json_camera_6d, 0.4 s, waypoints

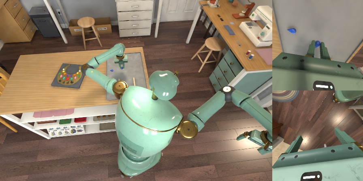R 631 300 781, -1 55 84, -83 -47 30, 110. L -126 -212 1266, 2 54 84, 100 -8 3, 18. Base. Camera 1009, 0 -54 -84
{"right": {"position": [0.631, 0.300, 0.781], "rotation": [-0.563, 0.690, -0.455, -0.827, -0.474, 0.303], "gripper": 0.110}, "left": {"position": [-0.126, -0.212, 1.266], "rotation": [-0.086, -0.840, 0.535, 0.996, -0.083, 0.030], "gripper": 0.018}, "base": [0.000, 0.000, 0.000]}

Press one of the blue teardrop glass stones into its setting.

{"right": {"position": [0.630, 0.300, 0.781], "rotation": [-0.563, 0.690, -0.455, -0.827, -0.474, 0.303], "gripper": 0.110}, "left": {"position": [-0.211, -0.187, 1.250], "rotation": [-0.603, -0.669, 0.434, 0.798, -0.515, 0.314], "gripper": 0.009}, "base": [0.000, 0.000, 0.000]}
